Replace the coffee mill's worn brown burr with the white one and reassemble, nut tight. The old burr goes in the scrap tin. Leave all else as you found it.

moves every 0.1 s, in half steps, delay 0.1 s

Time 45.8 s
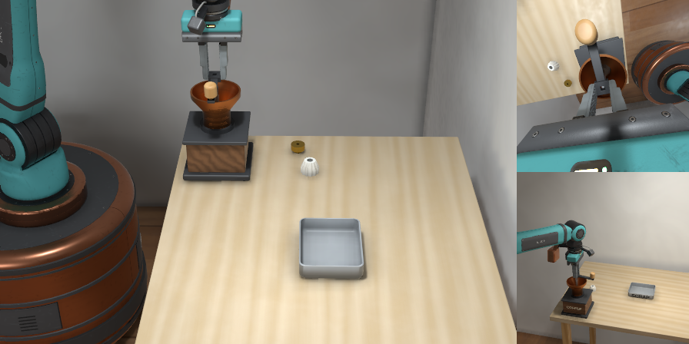C532 R475681624500600500400500506023

R577520451498526500500
R589546441496536500500
R593562439496544501500
R588568440496546499500
R583570445496548499500
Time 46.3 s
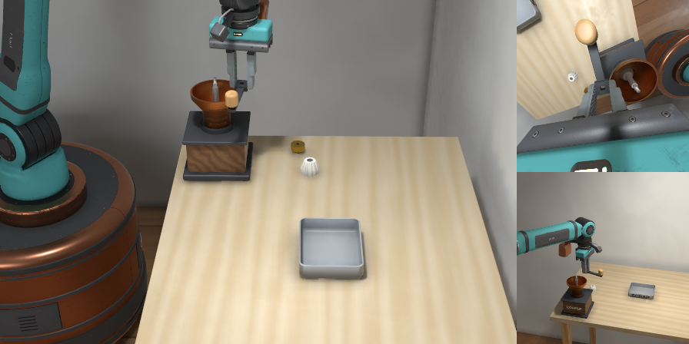C532 R491684614499600499403499526023

R575572448494548500500
R573574451494548502500
R573580453495548503500
R572586453497546502500
R570594454496546501500
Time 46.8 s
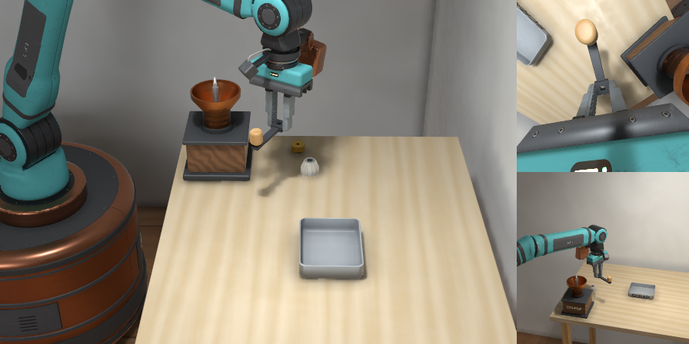C532 R508700602497600496419499558023

R564602459496542501500
R557608464496538501500
R538602475497526500500
R521586486
R506556495
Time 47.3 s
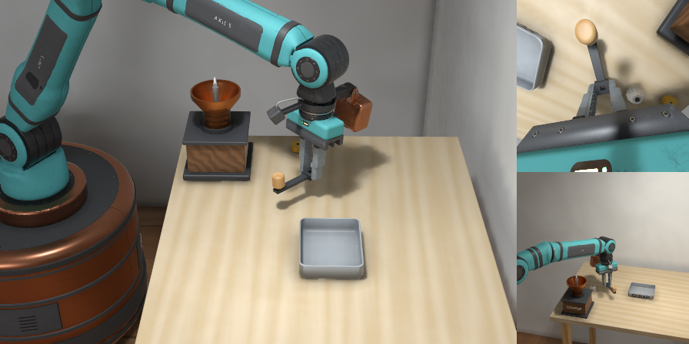C532 R522723594494600495440500580023

R500532500
hold
R497504500500500500517
hold
hold
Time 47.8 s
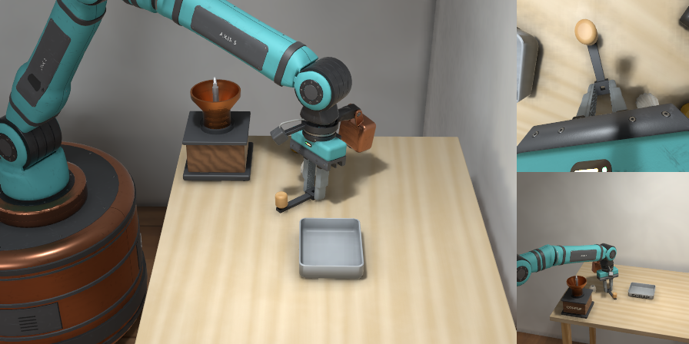C532 R522731593494600495441501581024

hold
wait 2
R499472502
R496442502500496500500
R492402504501486498500
R486378510501476498540
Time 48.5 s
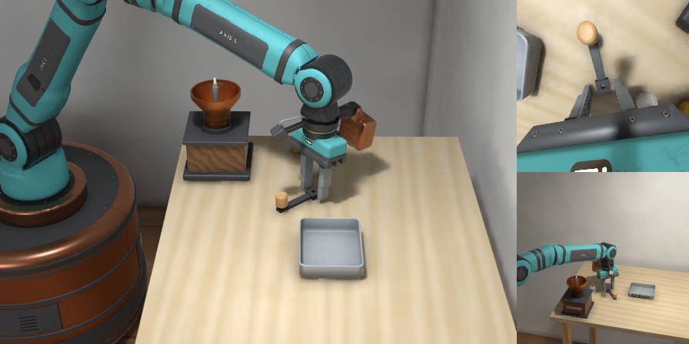C532 R522728593494600495441500581040

R475366516501466498540
R464366525503458497540
R451374534504454498540
R439384540504452499524
R428398548504452499500
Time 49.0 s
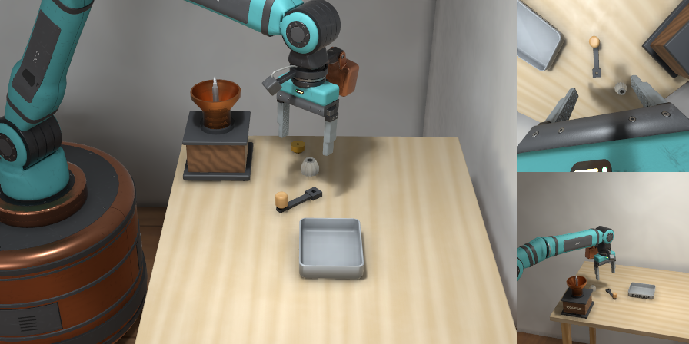C532 R517702597497600496423501564107

R418408554503450498500
R408420561503450498500
R401432566504452498500
R393446571504454500500
R389456573504458501500
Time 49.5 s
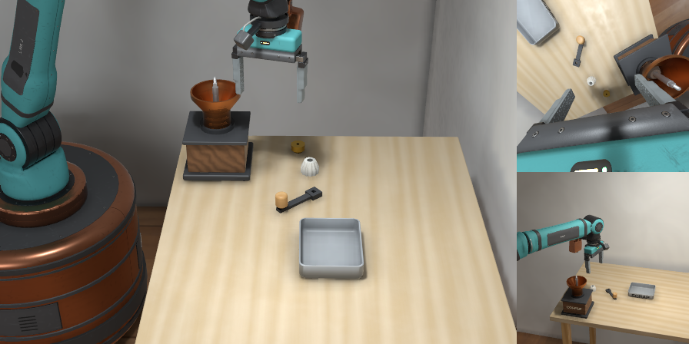C532 R500683608500600497405501531110

R388472572504464501500
R396486566502472500500
R424502548
R452510530
R481512513
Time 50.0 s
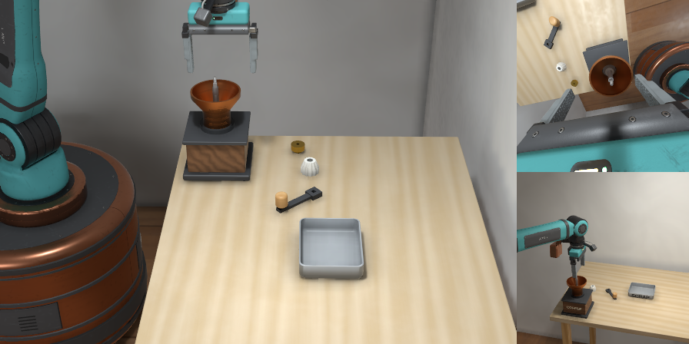C532 R477677622501600499400501506110

R494506506502500502500
hold
R498496502
hold
hold
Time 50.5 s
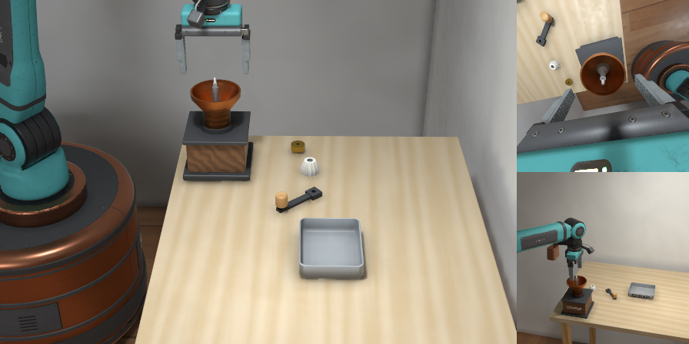C532 R475679624500600500400500506110

hold
R498512500
R498528500
R498542500
R498546502
R498544502
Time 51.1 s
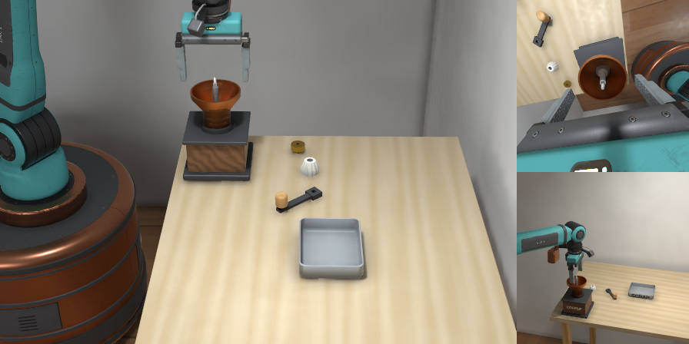C532 R475684624500600500400500506110

R498542502
R498534500
R498524500
R498512500
hold
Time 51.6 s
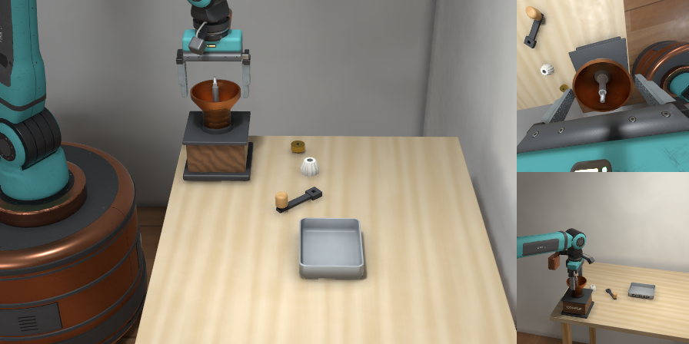C532 R475692624500600500400500506110

hold
R498498502500500500481
hold
hold
hold
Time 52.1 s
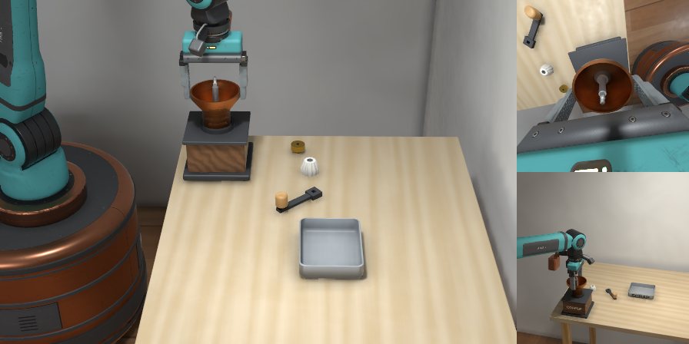C532 R475693624500600500400500506100

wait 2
R498486502
R498474502
R498448502
R498430500
R500414500
R498410500
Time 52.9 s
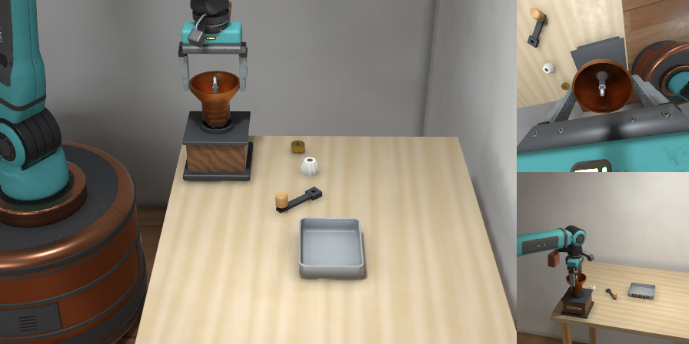C532 R475686624500600500400500506100

R500410502
R498412502
R500412500
R500418494498502500500
R501442474500508500500
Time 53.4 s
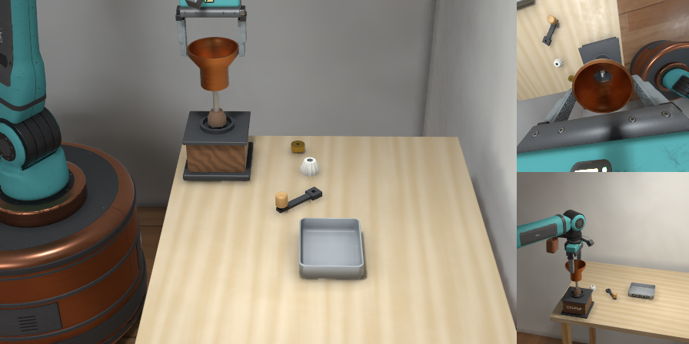C532 R475668624500600500400500506100

R501474452500516500500
R505518423500526500500
R507550407500536500500
R507572404498544500500
R507580409500548498500
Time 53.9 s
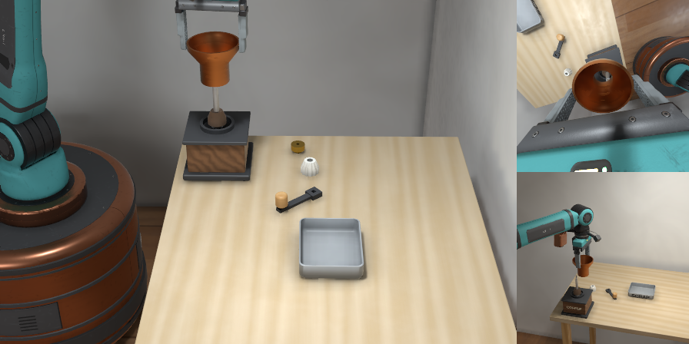C532 R476664613500600500402500519100

R505580418498548499500
R505580422499548498500
R504584424500548500500
R506586425500548500500
R505592424500548500500
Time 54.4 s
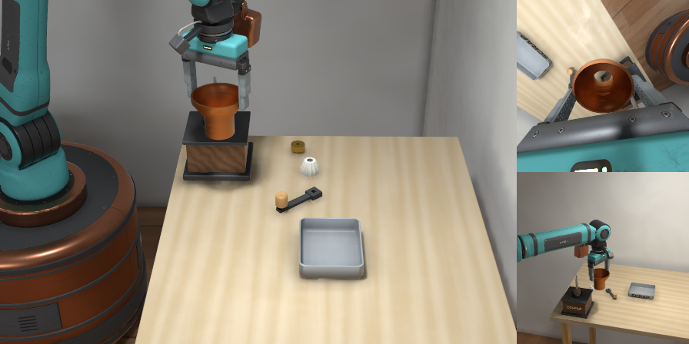C532 R478682594500600500415500552100

R507594424498546501500
R505600425500544500500
R505602431499536499500
R505590450499524499500
R501574470
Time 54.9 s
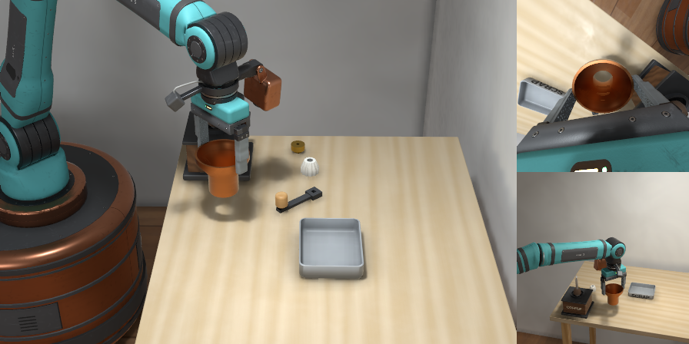C532 R479704578500600501437500578100

R500548490
R498528499
R499510502
R500502503500500500510
hold
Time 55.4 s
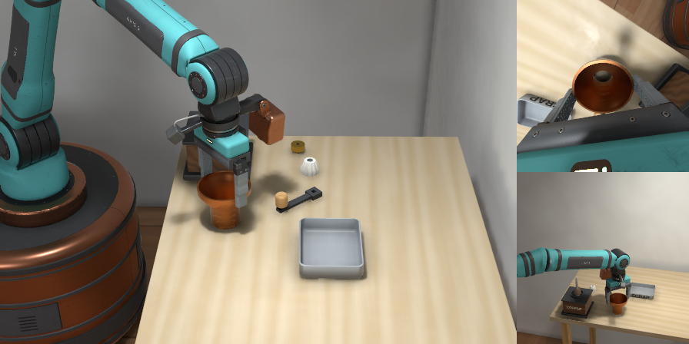C532 R479716573500600500441500581100

R500498503
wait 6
R500496503
hold
hold
R500478503
R498454506499498502500
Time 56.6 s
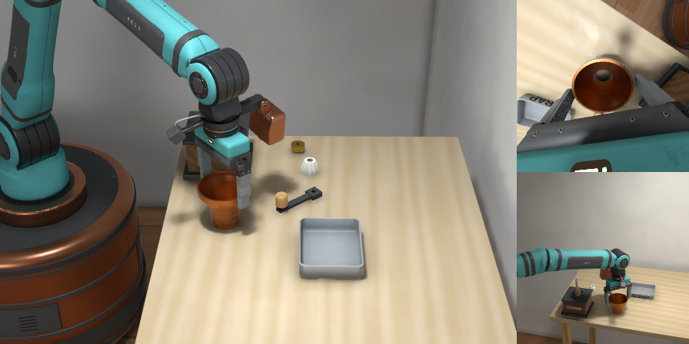C532 R480716574500600500441500581110

R496428522496490505500
R494414542494478508500
R491410568489464512500
R488414585483452515460
R487420598478444518460
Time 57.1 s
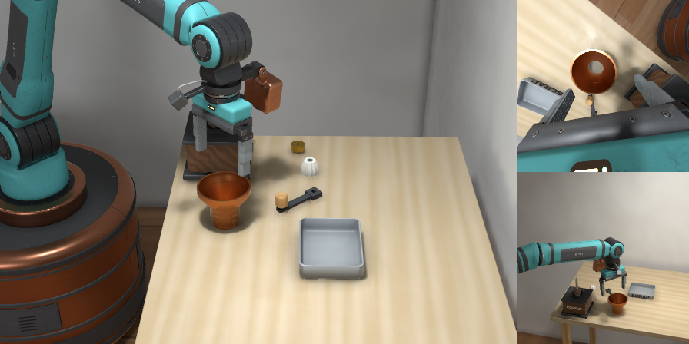C532 R479701581496600495430500572108

R489424603476438518460
R488430605473436517474
R491432606473436514500
R490436609474440510500
R492442609475444507500
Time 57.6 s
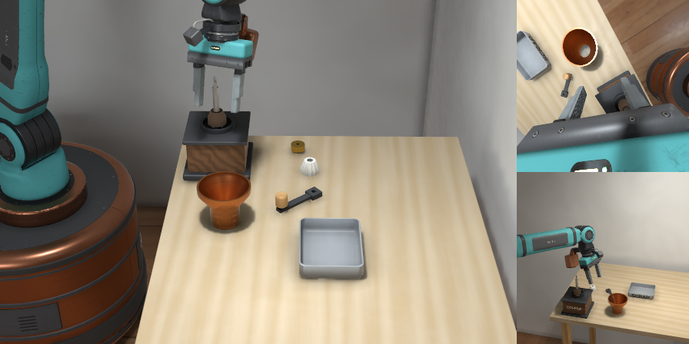C532 R476685603491596473406500533053

R492452604480456505500
R493462593484468502500
R496482566492482502500
R498498539
R498506514
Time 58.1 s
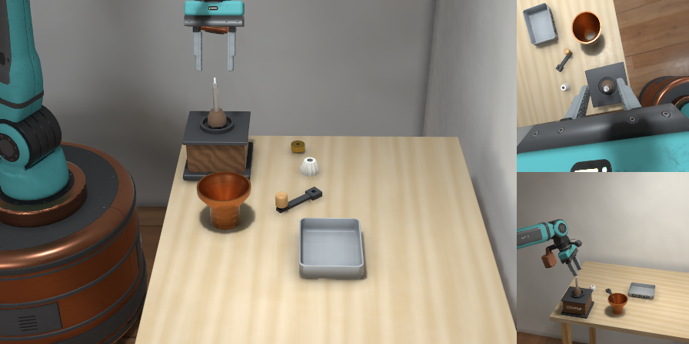C532 R475677622497591459400500506050

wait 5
R498498502
hold
hold
hold
hold
R496498498
hold
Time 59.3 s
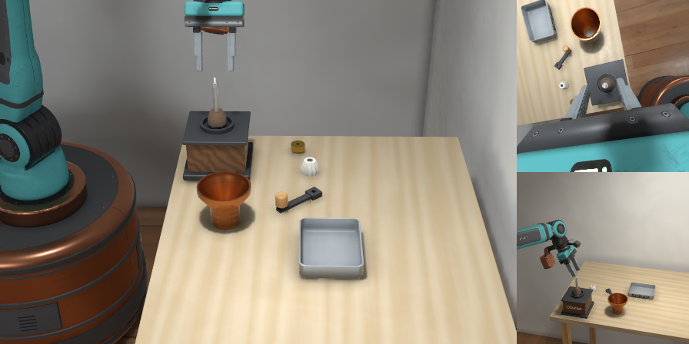C532 R475678623497591459400500506050

hold
hold
hold
R498518502
R498540502
R498564500
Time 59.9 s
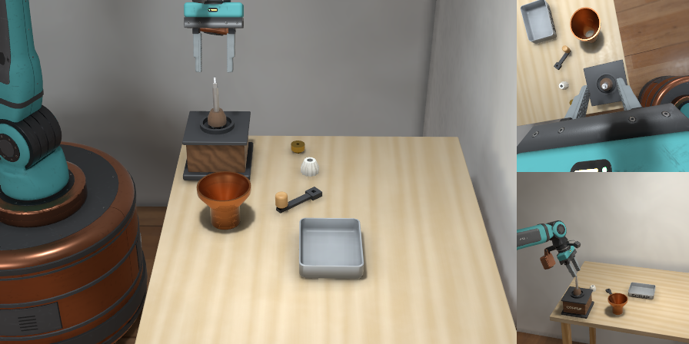C532 R475680623497591459400500506050

R500574500
R498580500
R498580502
R498574502
R498566502
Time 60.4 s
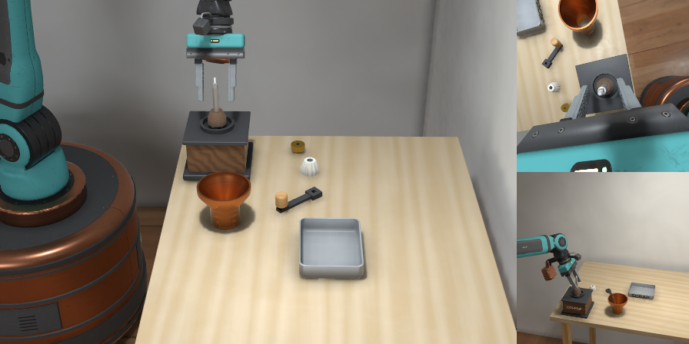C532 R475696623497591459400500506050

R498548500
R498530500
R498514500
hold
hold
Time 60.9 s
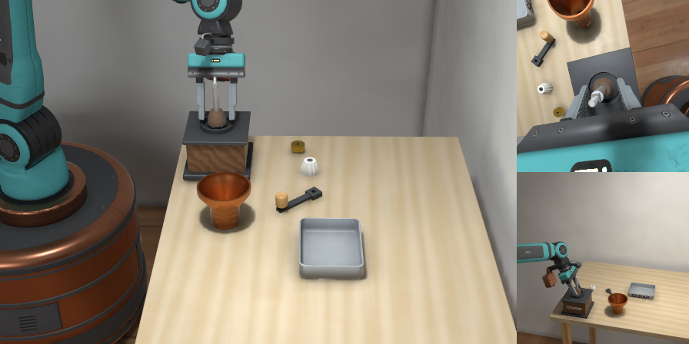C532 R475705623497591459400500506050

R498498500500500498477
hold
hold
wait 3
R498488500
R498474500
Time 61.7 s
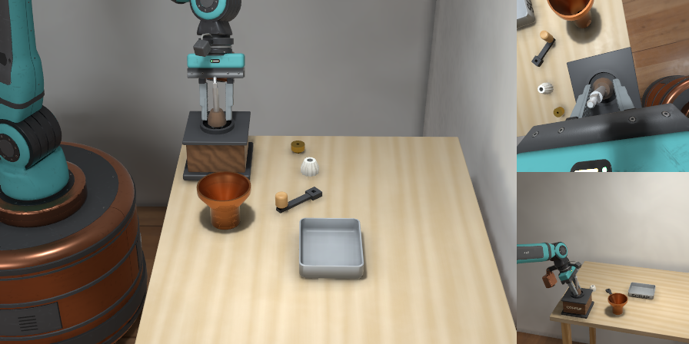C532 R475705623498591459400500506037

R498452500
R498434502
R498422502
R498416502
R498416500
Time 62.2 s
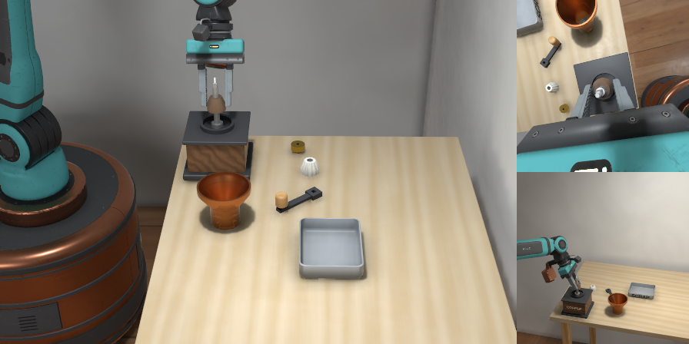C532 R475696623498591459400500505037

R500418500
R500426498
R503440494
R515464472
R532488448500502500500
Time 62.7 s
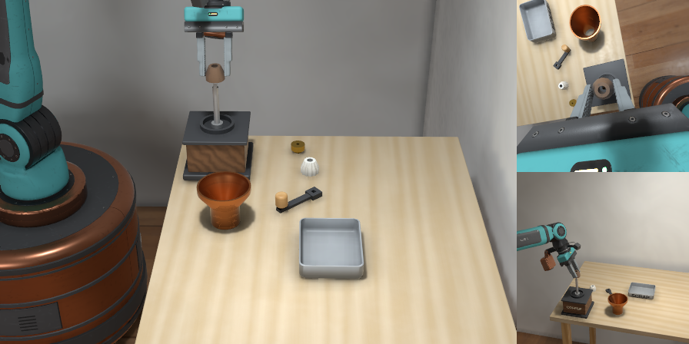C532 R475680623498591459400501506037

R551514422500504500500
R563528406500506500500
R566536397498506500500
R567540396498506500500
R566544397498506500500
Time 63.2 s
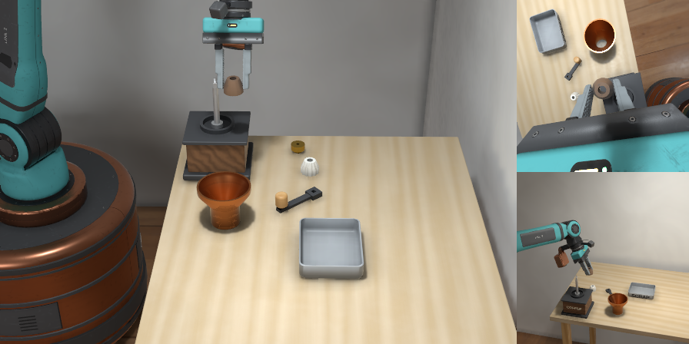C532 R486682607497592460400500509037

R567546399500508500500
R567548400500508500500
R566548399498508498500
R564550398498508498500
R565550399498508498500
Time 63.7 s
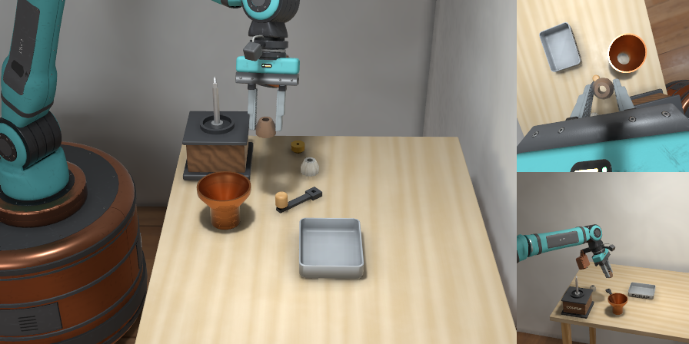C532 R501692585494592460401500514037

R564552400500508500500
R565554401500508500500
R565556402498508500500
R564558405498506499500
R560562409498504499500
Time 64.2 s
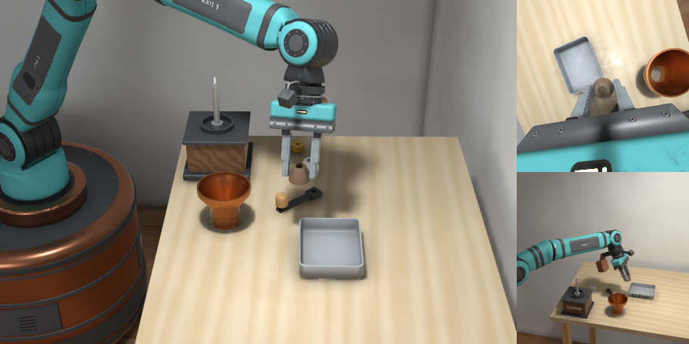C532 R515704563491592461402500520037

R553562416499504498500
R539554439
R524544462
R511524486498500501500
hold
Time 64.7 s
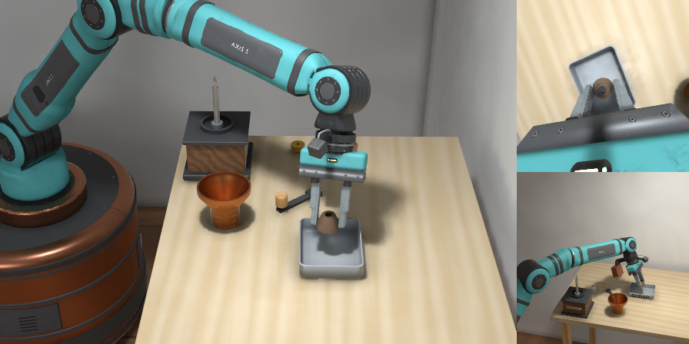C532 R526717547491592461403500523037

hold
hold
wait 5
R501512502
R501528502
R499544502
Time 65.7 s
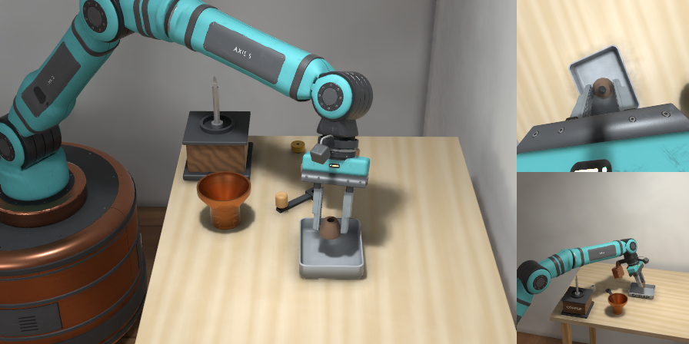C532 R526719546490591460403500523037

R498546501
R499538502
R498526501
R499514502
R499504502500500500513
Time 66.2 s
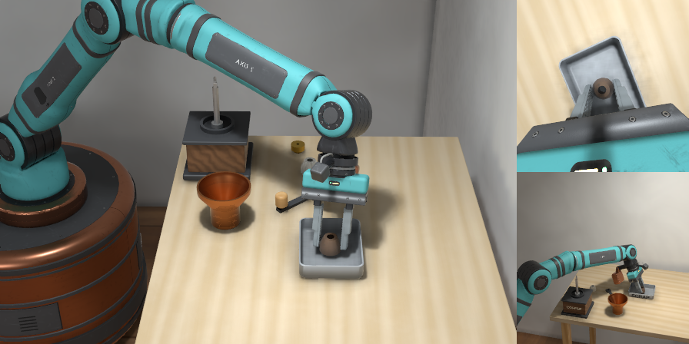C532 R526728546490591460403500523037

hold
hold
hold
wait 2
R498476501
R499454502
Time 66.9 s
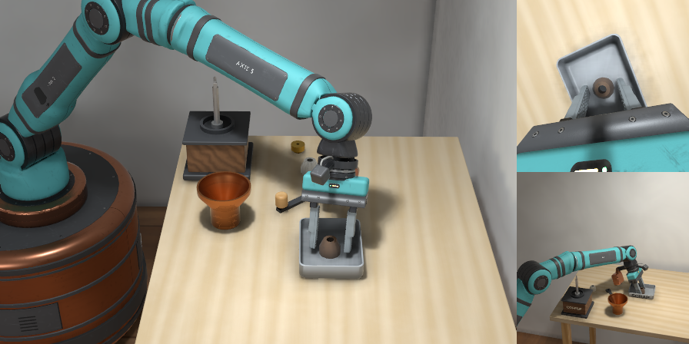C532 R526729547490591460403500523050

R497434511
R497432526500498500500
R496440556500496500500
R493450588500494500503
R491464613500492500500
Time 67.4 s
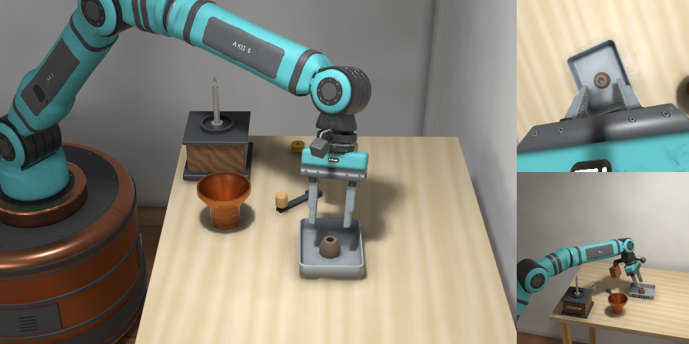C532 R526717552491591460402500522051

R490472626500490500500
R491486629500488500500
R489492629500488500500
R489498630502488500500
R489500629502490500500
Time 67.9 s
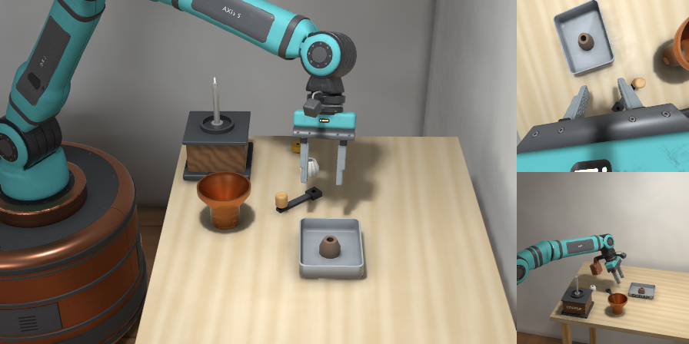C532 R524713578494591459401500514053

R491506628502490500500
R490510628500490500500
R492518621500492500500
R490524609502494500500
R493528580502496500500
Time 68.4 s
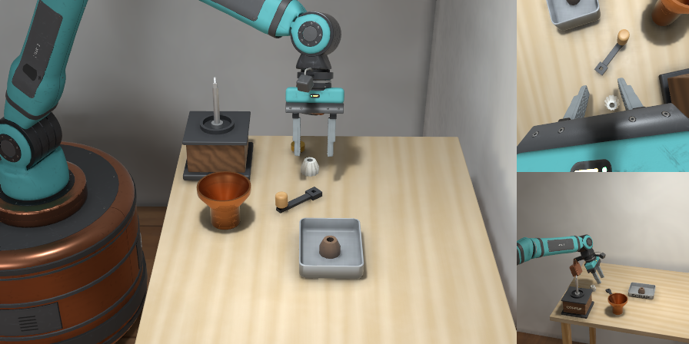C532 R522716605497591458400500507053

R494530547
R496520521
hold
hold
hold
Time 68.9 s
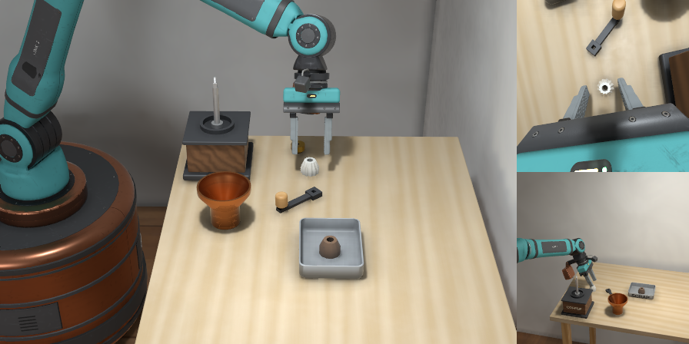C532 R522721614497591459400500506053

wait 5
R498496498
hold
hold
hold
R496514500
R496528502
R496542502
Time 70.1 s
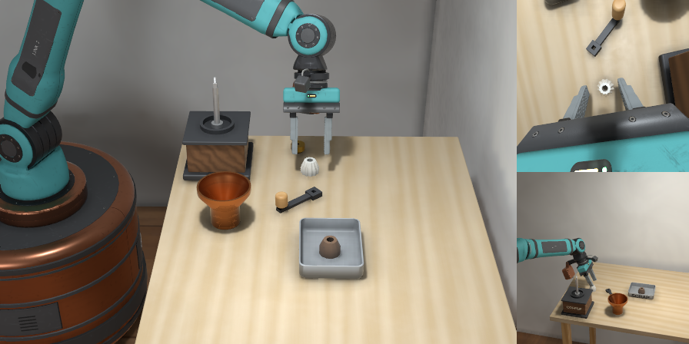C532 R522721614498591459400500506053

R496542502
R498534500
R498524500
R498512500
hold
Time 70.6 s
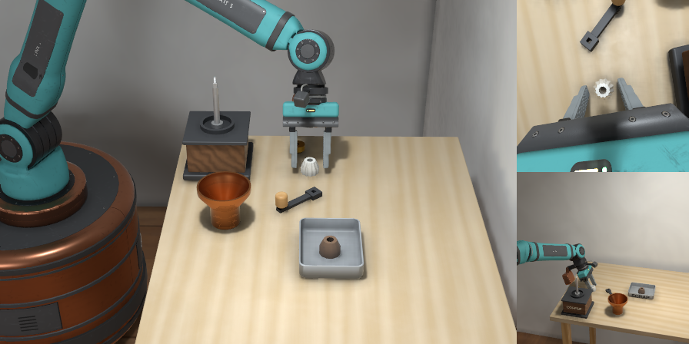C532 R522729614497591459400500506053

hold
R498498500500500500474
hold
hold
hold
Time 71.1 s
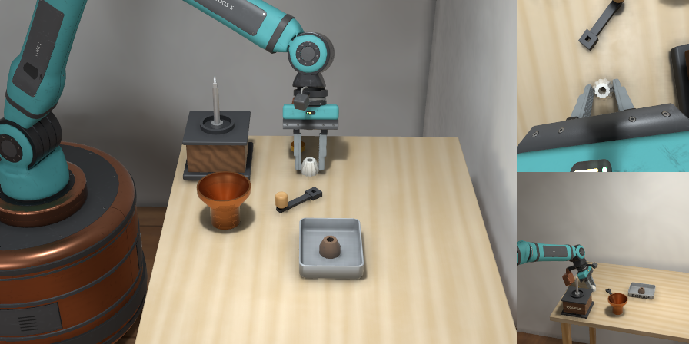C532 R522730614497591459400500506036

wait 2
R496474500
R492450501
R478416503
R459396507
R443382511
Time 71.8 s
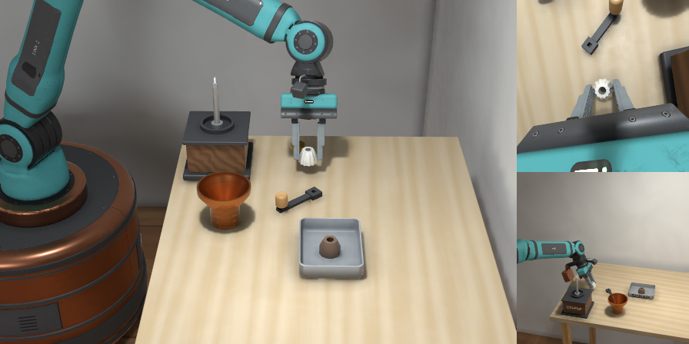C532 R520722614497591459400500505036

R431380514
R425384515
R419388515
R415392516
R413394516
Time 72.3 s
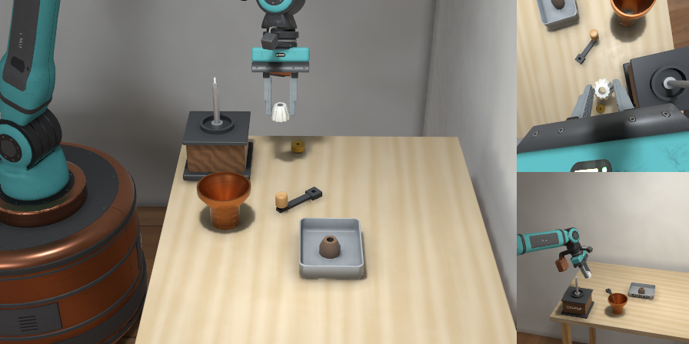C532 R505697617498591459400500505036

R411398518
R408402519
R404410519
R402422519
R415454516
